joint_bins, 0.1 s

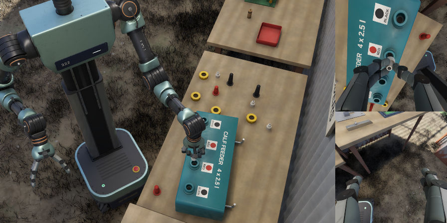R joints -30 23 135 -1 -67 103, 400 -319 293, 63 -15 -77, 2 -98 21, 126, tips 0 -75 146, 12 74 147, -12 74 147. L joints 33 3 68 1 -100 59, 585 269 243, 0 2 -100, -50 -87 -2, 4, tips 0 11 145, 12 -10 146, -12 -11 146. Torso joints 917. Base. Camera 1249 -186 1685, -52 26 -81, 48 87 -3

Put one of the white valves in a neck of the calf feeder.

128 128 128 128 128 128 255 128 128 128 128 128 128 128 128 128 127 130 123 129 134 128 0 128 128 128 128 128 128 128 128 128 128 128 128 128
